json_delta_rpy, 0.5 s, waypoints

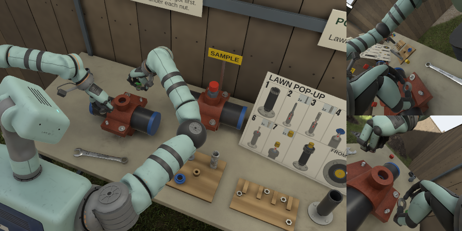R 598 -37 143, 0 0 -100, 9 100 0, 11, tips 15 22 91, 15 54 91, 5 38 52. L 445 26 143, 0 0 -100, -7 100 0, 11, tips 15 -22 91, 15 -54 91, 5 -38 53. Base. Camera -132 -503 1018, 58 26 -77, 40 -92 -1

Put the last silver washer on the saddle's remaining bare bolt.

{"right": {"position": {"x": 0.3, "y": -4.1, "z": -31.3}, "grip": 0.00, "thumb": {"thumb_x": 0.6, "thumb_y": 7.8, "thumb_z": -2.9}, "index": {"index_x": 1.2, "index_y": -7.9, "index_z": -3.8}, "middle": {"middle_x": 0.0, "middle_y": 0.0, "middle_z": -0.1}}, "left": {"position": {"x": -0.3, "y": -5.2, "z": -32.4}, "rotation": {"roll": 0.2, "pitch": -0.4, "yaw": 0.5}, "grip": 0.00, "thumb": {"thumb_x": 0.3, "thumb_y": -8.4, "thumb_z": -3.5}, "index": {"index_x": 1.8, "index_y": 8.6, "index_z": -3.6}, "middle": {"middle_x": 0.0, "middle_y": 0.0, "middle_z": 0.8}}, "base": {"forward": 0.1, "left": 0.1, "turn_left": 0.0}}
